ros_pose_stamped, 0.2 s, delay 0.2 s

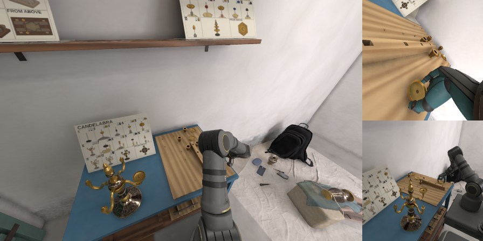R 393 -281 23, 0 0 -100, 97 26 0, 30, tips 12 9 105, 13 68 106, 5 36 61. Base. Camera 21 127 707, 76 -29 -59, -36 -93 0
pose: {position: {x: 0.3928, y: -0.2814, z: 0.0228}, orientation: {x: -0.609, y: -0.793, z: -0.001, w: 0.003}}
gripper: {position: 0.0305}
thumb: {thumb_x: 0.0124, thumb_y: 0.0093, thumb_z: 0.1046}
index: {index_x: 0.0131, index_y: 0.0684, index_z: 0.1057}
middle: {middle_x: 0.0052, middle_y: 0.0364, middle_z: 0.0607}
base: {forward: 0.0000, left: 0.0000, turn_left: 0.000}

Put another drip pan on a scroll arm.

pose: {position: {x: 0.3994, y: -0.2302, z: 0.0731}, orientation: {x: -0.589, y: -0.808, z: -0.001, w: 0.003}}
gripper: {position: 0.0155}
thumb: {thumb_x: 0.0135, thumb_y: 0.0213, thumb_z: 0.1036}
index: {index_x: 0.0141, index_y: 0.0562, index_z: 0.1046}
middle: {middle_x: 0.0052, middle_y: 0.0364, middle_z: 0.0567}
base: {forward: 0.0000, left: 0.0001, turn_left: 0.000}
